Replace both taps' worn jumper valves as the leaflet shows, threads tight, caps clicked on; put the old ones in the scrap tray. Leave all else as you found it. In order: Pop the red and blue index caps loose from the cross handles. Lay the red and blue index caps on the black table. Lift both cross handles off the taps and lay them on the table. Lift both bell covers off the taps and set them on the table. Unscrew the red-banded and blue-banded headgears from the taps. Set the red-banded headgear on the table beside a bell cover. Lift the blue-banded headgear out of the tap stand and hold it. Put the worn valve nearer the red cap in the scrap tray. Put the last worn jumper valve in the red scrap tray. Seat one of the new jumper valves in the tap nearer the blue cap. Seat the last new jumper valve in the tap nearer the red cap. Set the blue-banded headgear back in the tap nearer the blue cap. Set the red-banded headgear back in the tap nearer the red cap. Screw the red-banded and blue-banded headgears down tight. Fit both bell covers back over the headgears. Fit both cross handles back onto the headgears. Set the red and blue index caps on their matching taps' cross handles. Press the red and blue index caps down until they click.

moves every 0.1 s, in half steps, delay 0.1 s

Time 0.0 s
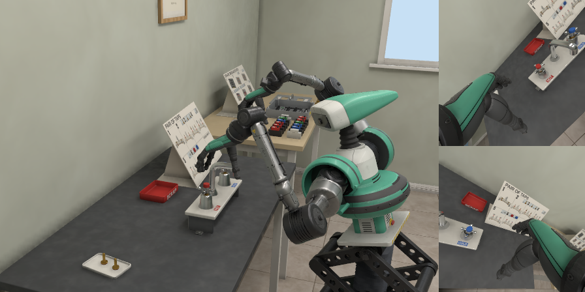C519 R531624689500600500417500556096t515488623i521606624m504606625r487607622l472604602e614603729 L501633581500600501583501445096t515512623i521394624m504394625r487393622l472396602e558653535

hold
R503492500 L501494499
R504478498501500501500e497490500 L504480498501500501500e490492505
R506460497e496476499 L506462497e489478503
R505446494e500462494 L506448497e493460502
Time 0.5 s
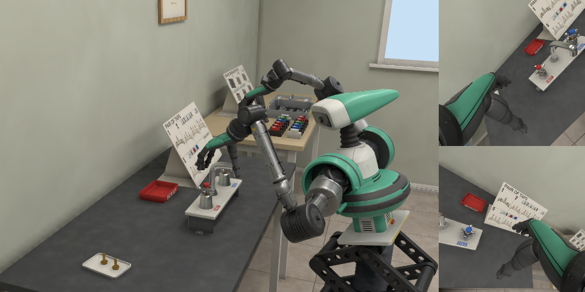C519 R532620689500600500417500556096t515488623i521606624m504606625r487607622l472604602e613602729 L501630581499600501583502445096t515512623i521394624m504394625r487393622l472396602e557653535

R506444497e503458491 L504446498e493452502
R500448500e504458490 L501446501e496448502
R497456503e505460491 L497454503e501452499
R497462503e505462494 L497462503e506456497
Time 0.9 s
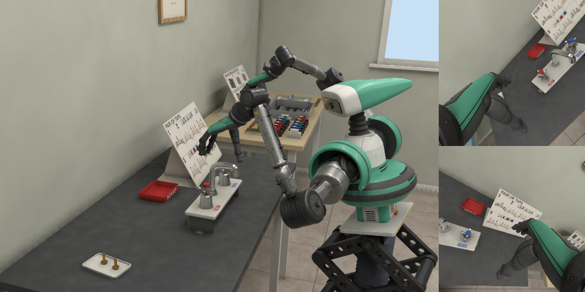C519 R533609688500600500417499556096t515488623i521606624m504606625r487607622l472604602e614593727 L502619580499600501583502445096t515512623i521394624m504394625r487393622l472396602e555642536

R499460501e505462494 L499462501e507456495
R500460500e505462494 L499458501e506454497
R499464501e505464494 L499462501e504458498
R496474502e503468497 L497472503e504466498
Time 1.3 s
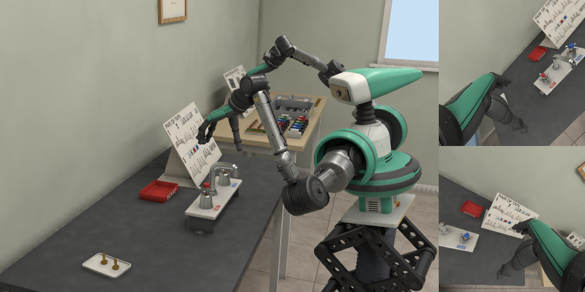C519 R532599689500600500417500556096t515488623i521606624m504606625r487607622l472604602e615584725 L501609580499600501583501445096t515512623i521394624m504394625r487393622l472396602e556632535

R494490503499500499500e500482500 L496488504499500499500e501482501
Re499496501 L497498503e497496503
hold
hold
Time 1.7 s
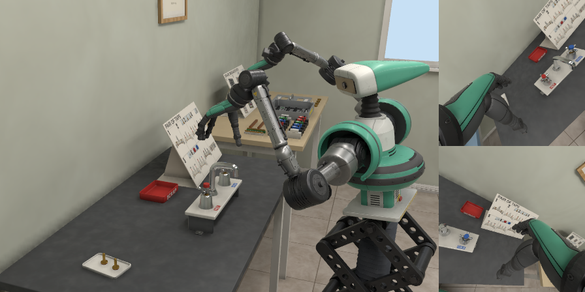C519 R532598689501600500417501555096t515488623i521606624m504606625r487607622l472604602e615580725 L501607581500600500583500445096t515512623i521394624m504394625r487393622l472396602e557628535

hold
hold
B501504505
R500498500 B506516517
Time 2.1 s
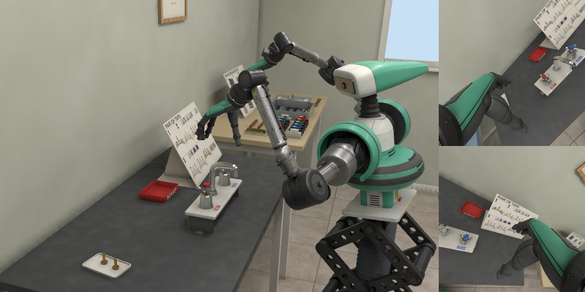C519 R531597689500600500417500555096t515488623i521606624m504606625r487607622l472604602e615580725 L501607581500600500584501445096t515512623i521394624m504394625r487393622l472396602e556628535

B511530532
B514542545
B516549554
B517552556
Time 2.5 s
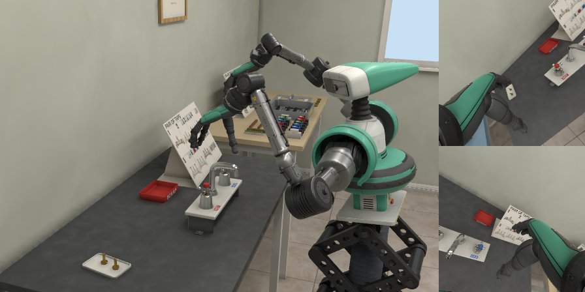C519 R518598673500600499412500548096t515488623i521606624m504606625r487607622l472604602e597580715 L497607562499600500588500453096t515512623i521394624m504394625r487393622l472396602e556628520

B516548553
B513540544
B509527530
B505513514
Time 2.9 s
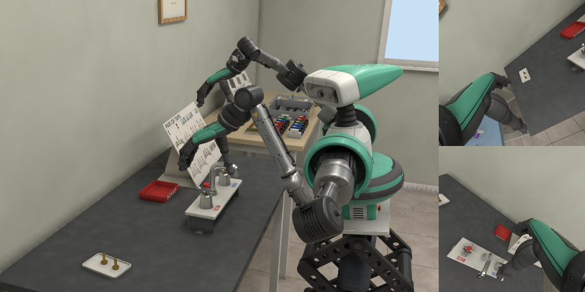C519 R494598635501600500406501533096t515488623i521606624m504606625r487607622l472604602e569580693 L492608522500600501595500468096t515512623i521394624m504394625r487393622l472396602e558628495

hold
hold
hold
hold
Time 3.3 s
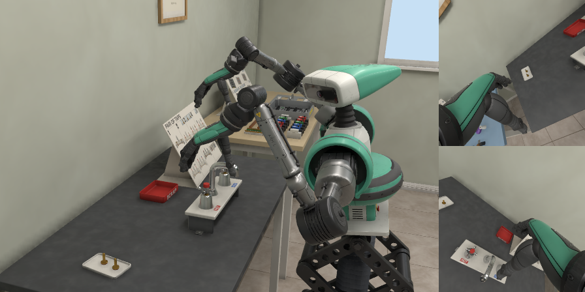C519 R494597634500600500405500532096t515488623i521606624m504606625r487607622l472604602e564580690 L493607521499600500595501469096t515512623i521394624m504394625r487393622l472396602e558628491

hold
hold
hold
hold
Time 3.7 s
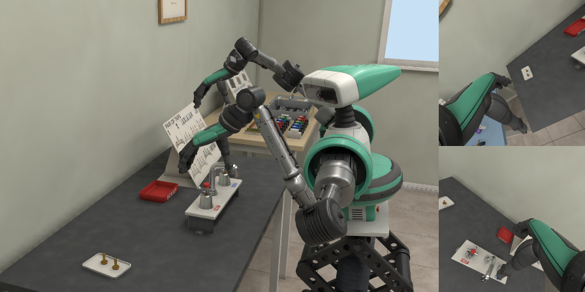C519 R493598632500600500405500531096t515488623i521606624m504606625r487607622l472604602e564580690 L492607520500600500595501469096t515512623i521394624m504394625r487393622l472396602e558628491

hold
hold
Li499500500m500505500r500501500
Li497500500m500529496r500518501l500505503
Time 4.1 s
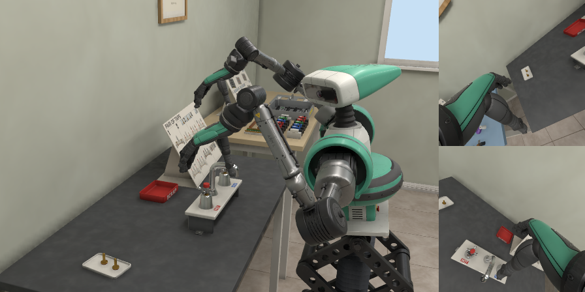C519 R493597633500600500405500532096t515488623i521606624m504606625r487607622l472604602e564580690 L492607520499600500595501469096t515512623i521394624m504394625r487393622l472396602e558628491

Li496500500m501553477r500547490l503533506
Li495500500m502551460r502562461l507560489
Lm502529456r503542450l507556460
Lm501510473r502516459l502527455
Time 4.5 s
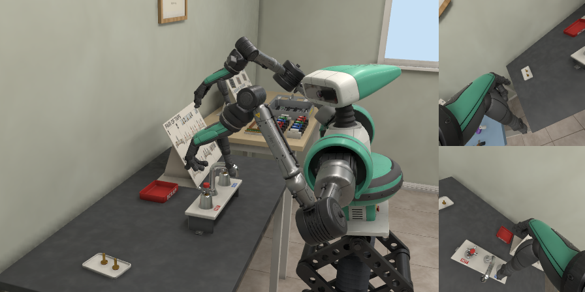C519 R493597633500600500405500532096t515488623i521606624m504606625r487607622l472604602e564580690 L493607520499600500595501469074t515512623i516395624m505452593r489454596l477447600e558628491

hold
Lm500501497l501499493
Lr500500498l501500496
hold
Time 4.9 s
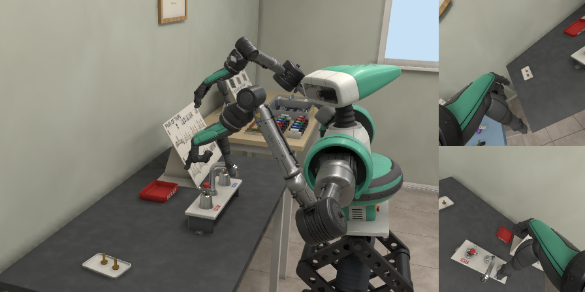C519 R493597633500600500405500532096t515488623i521606624m504606625r487607622l472604602e564580690 L492607520499600500595501469072t515512623i515395624m506457575r490460567l478461563e558628491

Ri499500500m500493500r500499500 Lr500500499l500500498
Ri497500500m500467494r500480501l501492504 Ll500500499
Ri495500500m501445473r501448487l503463506
Rm502450457r502438457l507439486
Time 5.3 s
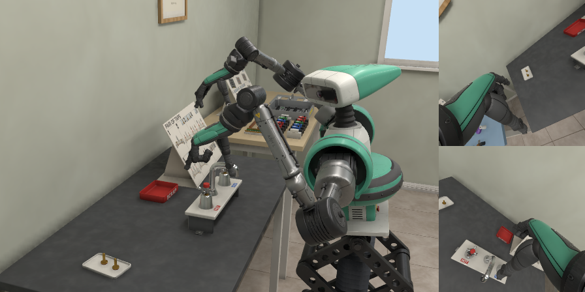C519 R493597633500600500405500532091t515488623i519606624m504582622r488593623l473598605e564580690 L492607520499600500595501469071t515512623i515395624m506457574r490460566l479461560e558628491

Ri497500500m502474462r502460448l506448460
Rr502488462l504475456
Rm500498493r501499488l500497475
Rm500500494r500500498l500500492
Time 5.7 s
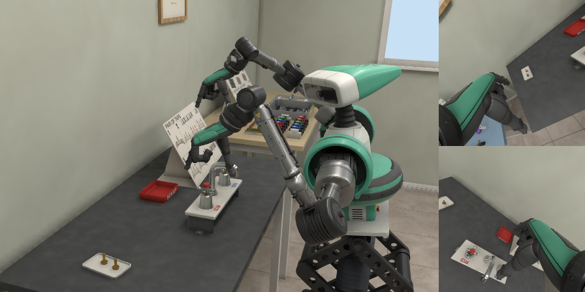C519 R493597633500600500405500532072t515488623i515605624m506544579r490540569l479538567e564580690 L492607520499600500595501469071t515512623i515395624m506457574r490460566l479461560e558628491

Rr500500498l501500498
Rr500500497l500500496
Rl500501497 L499500501
Rl500500498 L497504503
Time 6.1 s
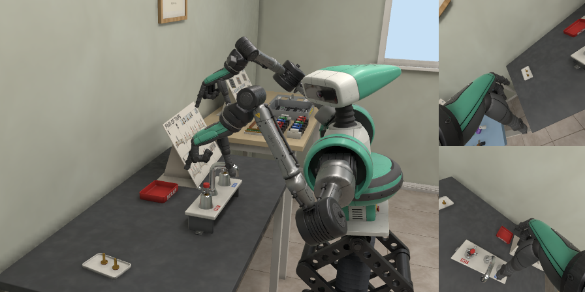C519 R493597633500600500405500532072t515488623i515605624m506544574r490540567l479539561e564580690 L492607520499600500595501469071t515512623i515395624m506457574r490460566l479461560e558628491

Rl500500499 L495508506503502500500
L492510509
L488514513504504498500e494512503
L487518518504504498500e490514505
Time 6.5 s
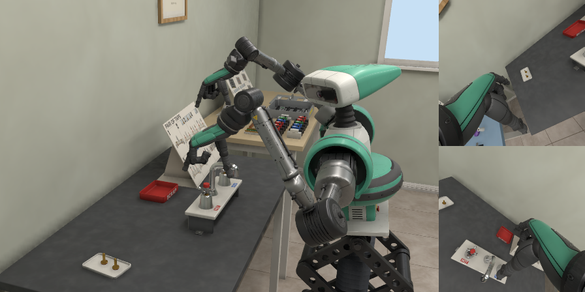C519 R493597633500600500405500532072t515488623i515605624m506544574r490540566l478539560e564580690 L491609521500600501595501468071t515512623i515395624m506457574r490460566l479461560e558628491

L482520522506506500500e489516506
L480522528506506500500e489516506
L479524532508508500500e489512506
L477528539508508500500e488518508
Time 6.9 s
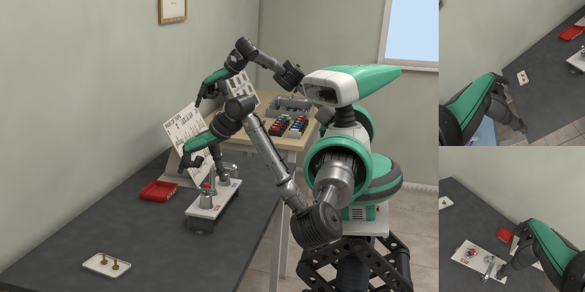C519 R493597633500600500405500532072t515488623i515605624m506544574r490540566l478539559e564580690 L487614527501600506593502464071t515512623i515395624m506457574r490460566l479461560e556631492

L476526546508510500500e482518511
L477526555508512500500e476518514
L475528562508514500500e475518515
L476528570508516500500e472518518
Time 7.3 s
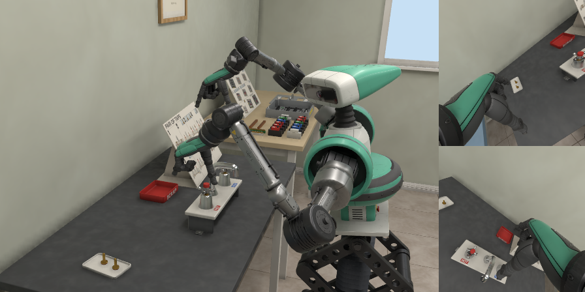C519 R493597633500600500405500532072t515488623i515605624m506544574r490540566l478539559e564580690 L482620538502599512590503456071t515512623i515395624m506457574r490460566l479461560e552635494

L479524576507516501500e471518520
L482522584507518501500e465512523
L485520590507520501500e465510523
L489518594506520503500e467508524
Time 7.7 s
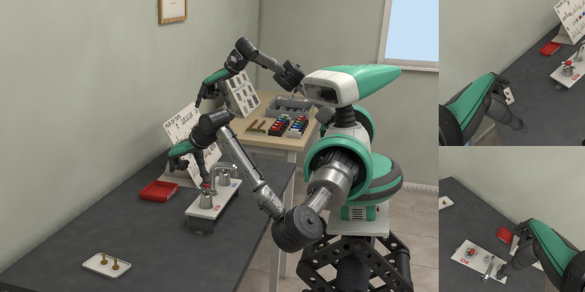C519 R493597633500600500405500532072t515488623i515605624m506544574r490540566l478539559e564580690 L477625555505599516583505445071t515512623i515395624m506457574r490460566l479461560e546637498

L494516598506520503500e466502525
L500514600504522504500e466496525
L505514600502522504500e466492525
L509512596500520503500e468486525
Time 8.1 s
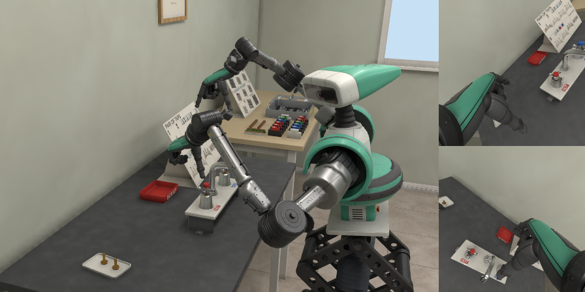C519 R493598633500600500405500532072t515488623i515605624m506544574r490540566l478539559e564580690 L476629576506598517573508432071t515512623i515395624m506457574r490460566l479461560e538637504

L513512591499520504500e470482527
L517512587499520504500e474478522
L520514581497518506500e475474521
L520514573496516504500e478472518
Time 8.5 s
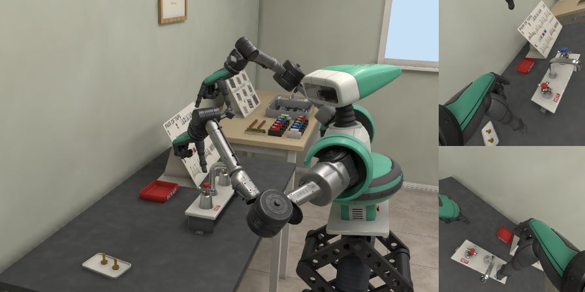C519 R493597633500600500405500532072t515488623i515605624m506544574r490540566l478539559e564580690 L479632596506599514562508422071t515512623i515395624m506457574r490460566l479461560e530633510

L521516566494514503500e480472519
L522516556493514505500e482472519
L522516547493512505500e488472513
L519516542493510505500e488470516
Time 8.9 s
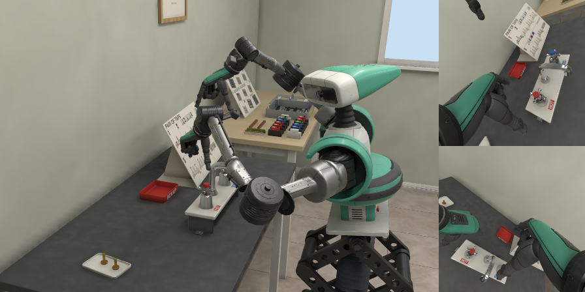C519 R493597633500600500405500532072t515488623i515605624m506544574r490540566l478539559e564580690 L484636609504600508553505415071t515512623i515395624m506457574r490460566l479461560e525627515

L515516533493508505500e491474513
L514514526494508503500e493476510
L511514521494506503500e495480509
L509512517496504504500e497480506
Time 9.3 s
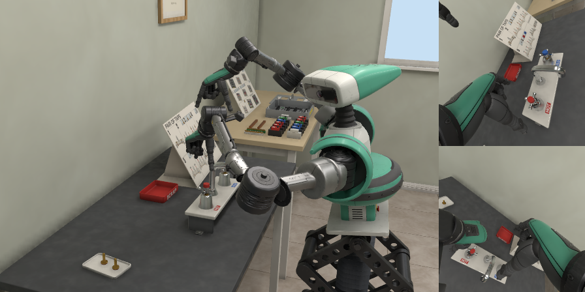C519 R493597633500600500405500532072t515488623i515605624m506544574r490540566l478539559e564580690 L487639616502600503547502412071t515512623i515395624m506457574r490460566l479461560e523621518

L508510512497504503500e497486506
L505506507e499490504
L502504504497502500500e497492506
L501500501
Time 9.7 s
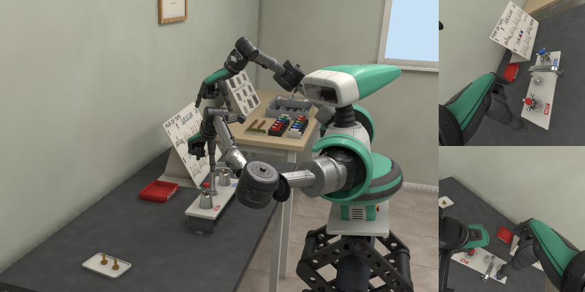C519 R493597633500600500405500532072t515488623i515605624m506544574r490540566l478539559e564580690 L488642618500600501545500411071t515512623i515395624m506457574r490460566l479461560e523618519

hold
hold
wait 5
R500500497497500500500
R501502493491502497500
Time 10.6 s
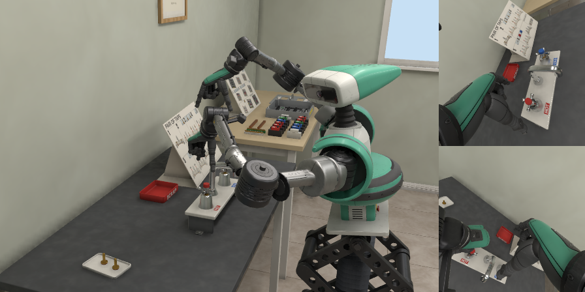C519 R493597633500600500405500532072t515488623i515605624m506544574r490540566l478539559e564580690 L488642618500600500545500411071t515512623i515395624m506457574r490460566l479461560e522617519

R502504486484502496500e502500504
R501504479477502498500e505498507
R503502473470504497500e505500510
R504502469463508493500e503504511
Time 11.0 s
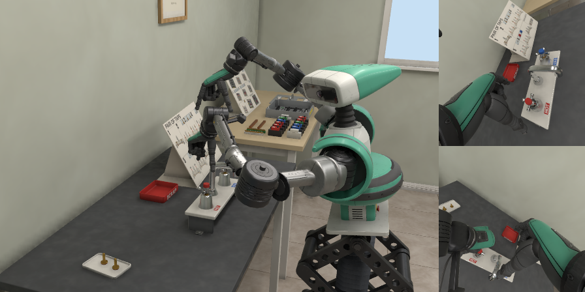C519 R493598629502599489406505532072t515488623i515605624m506544574r490540566l478539559e565580691 L488642618500600500545500411071t515512623i515395624m506457574r490460566l479461560e522617519

R506498462454510490500e503502511
R507492454447512486500e503504514
R509482452440516482500e505504515
R511472450433520479500e506506520
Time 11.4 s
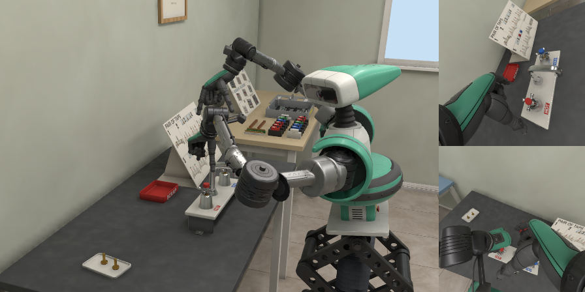C519 R495598620507590457409523535072t515488623i515605624m506544574r490540566l478539559e565581693 L488642618500600500545500411071t515512623i515395624m506457574r490460566l479461560e522617519

R509462452427522473500e505508521
R507446454422526466500e508506521
R504434460418528459500e509508522
R503426470413528452500e510512528
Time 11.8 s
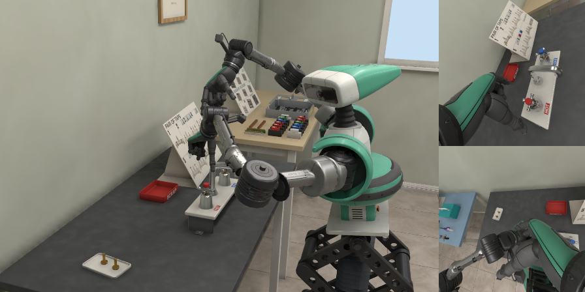C519 R497588607510554416423558528072t515488623i515605624m506544574r490540566l478539559e567582697 L488641618500600500545500411071t515512623i515395624m506457574r490460566l479461560e522617519

R509428478415524448500e510518534
R515436487417516445500e510522536
R517446497418510441500e510528539
R512452508420510437500e511530541
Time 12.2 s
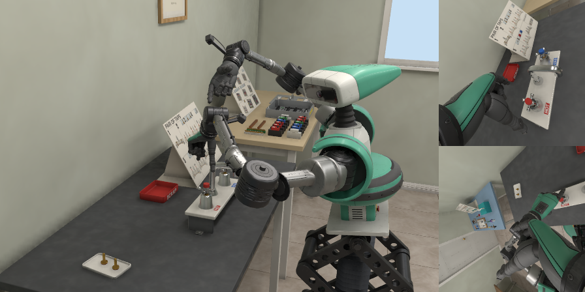C519 R498571601501492400454589492072t515488623i515605624m506544574r490540566l478539559e569585703 L488642618500600500545500411071t515512623i515395624m506457574r490460566l479461560e522617519

R501460523422512431500e511534541
R486468539423514424500e511540541
R472482551426516418500e516536539
R461502560427516414500e516536536
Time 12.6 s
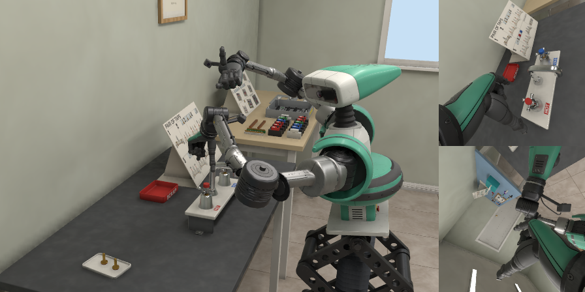C519 R498561605479448418492585448072t515488623i515605624m506544574r490540566l478539559e572592712 L488642618500600500545500411071t515512623i515395624m506457574r490460566l479461560e522617519

R454524567431518409500e518538536
R452552570435520405500e520538535
R455578570438520402500e522534532
R464598565442520400500
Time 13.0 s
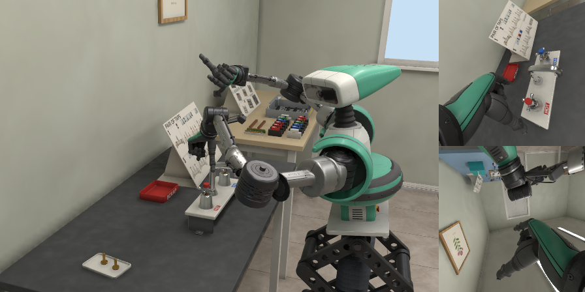C519 R487563620430444455525540412072t515488623i515605624m506544574r490540566l478539559e576599719 L488642618500600500545500411071t515512623i515395624m506457574r490460566l479461560e522617519

R478620556449520399500
R495632547454518400500e528528526
R513642542455520398500e528532526
R522638550461526398500e528530523
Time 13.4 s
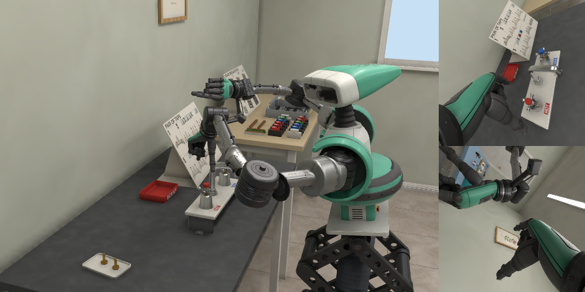C519 R479592636402507484514476404072t515488623i515605624m506544574r490540566l478539559e582606726 L488642618500600500545500411071t515512623i515395624m506457574r490460566l479461560e522617519

R518612563468534408500e526520519
R514584573477538422500e522516515
R516566574483538433500e519514512
R522556570485536440500e516512509
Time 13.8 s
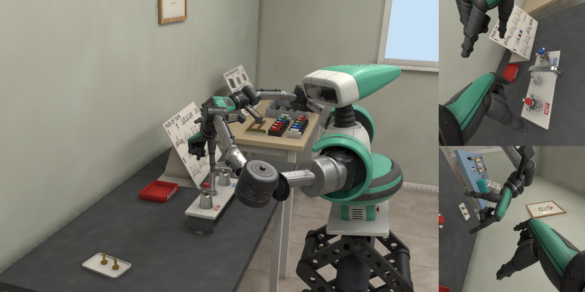C519 R484618647421561494473457414072t515488623i515605624m506544574r490540566l478539559e587611730 L488642618500600500545500411071t515512623i515395624m506457574r490460566l479461560e522617519

R532550562487534444500e516512509
R538548557487532447500e510516507
R537536548490530452500e509512505
R538532541493526458500e512506505
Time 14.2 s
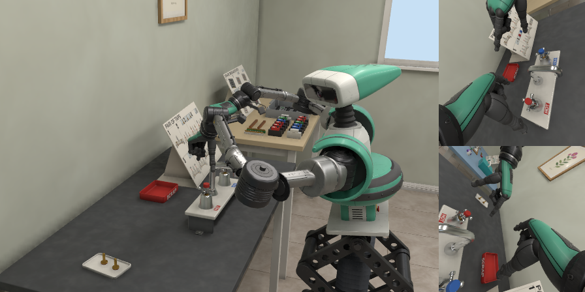C519 R492633663459591502432471433072t515488623i515605624m506544574r490540566l478539559e591615732 L488642618500600500545500411071t515512623i515395624m506457574r490460566l479461560e522617519

R538524535493522463500e510504504
R536520528495520468500e507506504
R531516523496516472500e507504504
R523510519498512479500e506502503
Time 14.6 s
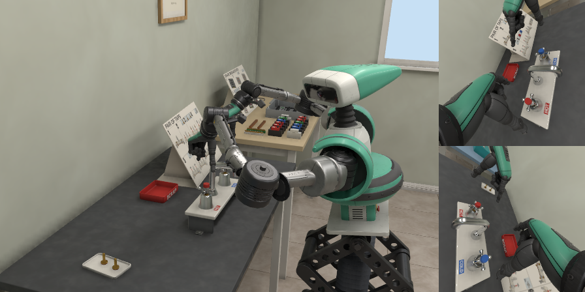C519 R502639671487599501415489448072t515488623i515605624m506544574r490540566l478539559e593616733 L488642618500600500545500411071t515512623i515395624m506457574r490460566l479461560e522617519

R520508513498510485500e506504503
R514506508498506490500
R506500503500502494500
R501500501
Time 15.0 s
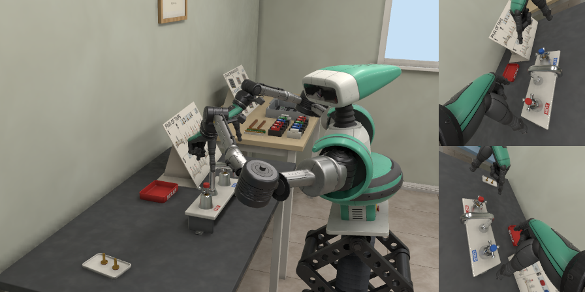C519 R507641674499600500411499455072t515488623i515605624m506544574r490540566l478539559e594617734 L488642618500600500545500411071t515512623i515395624m506457574r490460566l479461560e522617519

L500500500
hold
hold
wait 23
R501484499t500504501i500491501 L501484501t500496501i500510502
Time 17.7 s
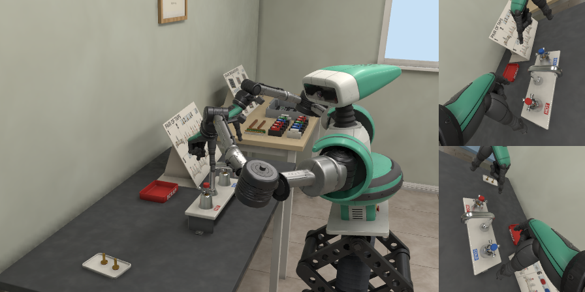C519 R507641675500600500411500455072t515488623i515605624m506544574r490540566l478539559e594617734 L488642618500600500545500411071t515512623i515395624m506457574r490460566l479461560e522617519

R500474497t500510501i500486501 L501474501t500490502i500516502
R498494493t500511501i500485501 L503492503t500489501i500516501
R497528492t500513500i500487500 L503522506501498501500t500487500i500511500
R497556492t500512500i500487500 L503550506t500490500i500511500
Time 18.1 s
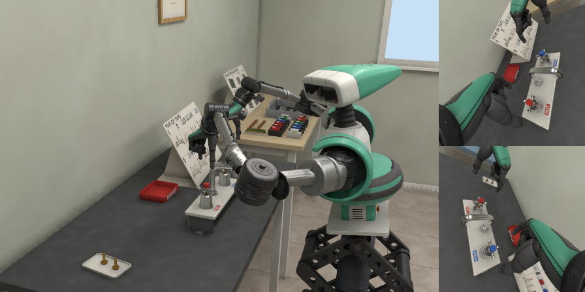C519 R507640674500600500411500455053t515499624i515589625m506544574r490540566l478539559e593616733 L488640619500600500545500411052t515501625i515412626m506457574r490460566l479461560e522616520

R497572492500502500500t500512500i500488500 L503566506t500489500i500512500
R498578490t500512500i500490500 L503574506t500488500i500511500
R498578493t500511500i500495500 L503574506t500490500i500505500
R498570493501500499500t500499500i500499500 L504566504t500490500i500503500e504516493
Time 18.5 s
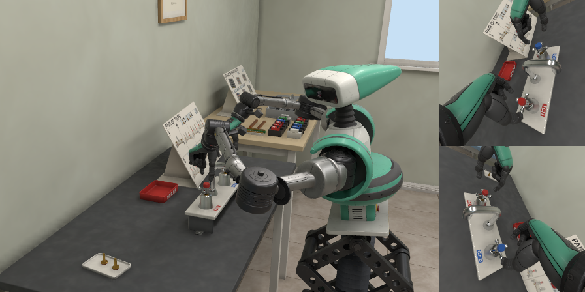C519 R506653672501600500410501456033t515512624i515576625m506544574r490540566l478539559e594621734 L489652620500600500546500411033t515489625i515424626m506457574r490460566l479461560e523621519

R498560496t500510499i501487498m500500499r500501498l501500499e500514500 L503556503t500497500i501507499
R500546497t500501500i500498500m500499500r500501500l501500500e500508500 L500542500t501482496i502523494m500500498r500500498l500500498
R500534500t500504500m500500501 L500532500t500498500i499500500m500499500r500500499l501500500
R500520500t500501500m500500501l500500501 L500518500i499492501r500500501
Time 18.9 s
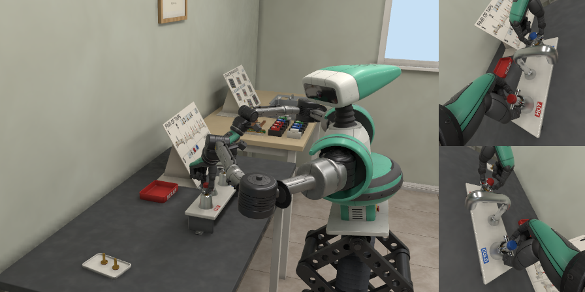C519 R506667671501600501410502456020t515520624i516567625m506544573r490540565l479539559e594625734 L489665621500600500546500411017t515478624i516435624m506457574r490460566l478461559e523625518

R500506500 L501508499i499489502m500500501r500500501l500500501
Li500496500
hold
Li500501500
Rm500500502
Lm500500501
hold
R501504499t500502500i500498500 L500502500501498499500t500496500i500503500
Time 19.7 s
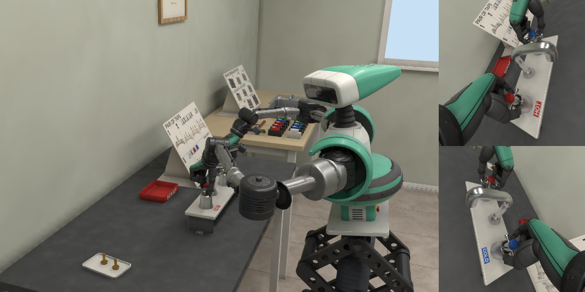C519 R506669671501600500410501456022t515521624i515572625m506543573r490541566l479539560e594626734 L489667621500600500546501411022t515479625i515427625m506457574r490460566l478461560e523626518

R501506499t500504500i500496500m500500501 L500504500t500494500i500505500
R503510500t500504500i500496500 L500506500t500494500i500505500
Rt500504500i500496500 Lt500495500i500505500m500500501
Rt500503500i500496500 Lt500495500i500505500
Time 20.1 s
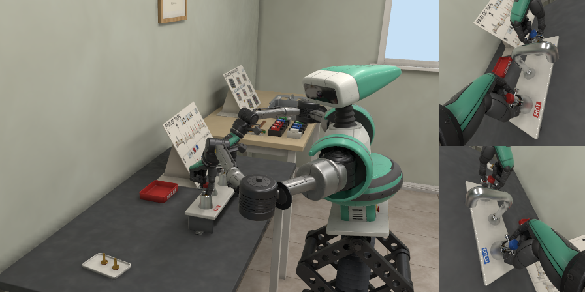C519 R506669671500600500410501456017t515524624i515569625m506543572r490541566l479539560e594626734 L489667621500600501547501412015t515474625i515431625m506457573r490460566l478461560e523626518

Rt500503500i500495500 Lt500495500i500505500
Rt500503500i500495500 Lt500495500i500505500
Rt499503500i500495500 Lt500499500i500502500
Rt499504500i500495500 Lt502481493i503519493m500500499r500500499l501500499
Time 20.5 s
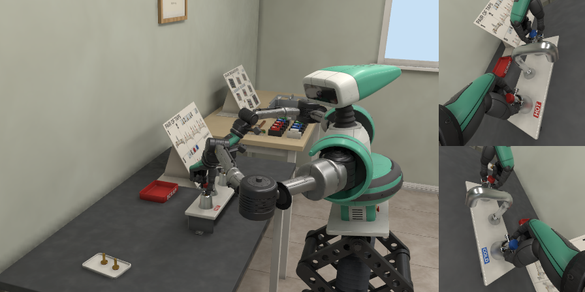C519 R506669671501600501410501456011t516528624i516564625m506543572r490541566l479539560e594626734 L489667621500600501547501412009t515470625i515435626m506457573r490460566l478461560e523626518

Rt500507498i501492497r500500499 Lt504464482i507535482m500500497r500500497l501500497
Rt503526491i505474489m500500499r500500497l500500498 Lt507453472i510545471
Rt506541479i509460476m500500497l501500497 Li510543472m500500497r500500497l501500497
Rt507545474i510457472m500500497r500500497 Li510544472m500500497r500500497
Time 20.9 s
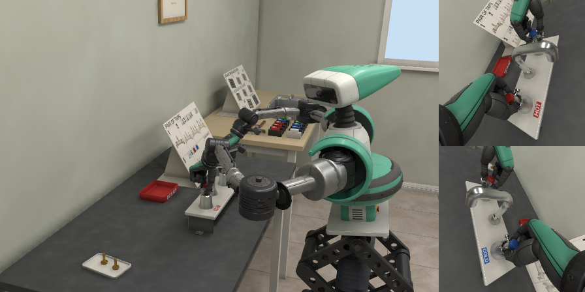C519 R506669671501600501410501456007t515530624i515561625m506544572r490541565l479539559e594626734 L489668621500600501547501412005t515467624i515438625m507456571r490460564l479461557e523626518

R504506498499500499500t508545474m500500497r500500497l501501497 Lm500500497r500500497l500500498
Ri510457471m500500497r500500497 L500502500m500500497r500500497l500500498
Rt508542476i510456471m500500497r500500497l500500498
Rm500500497r500500497l500500498 Lt508457474i510545471m500500497r500499497l500499498
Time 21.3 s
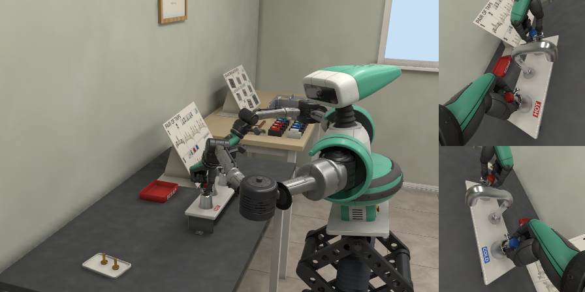C519 R506670672501600500410501456004t514534623i515561625m507544568r490541561l479540555e594626734 L489668621500600501547501412004t514465623i515437625m507456567r490460560l479461555e523626518

L500500500
R501496496m500500497r500501497l500501498 L500494500
R501490496 L499486501m500499498r499499499l500499498
R501482496 L499480501
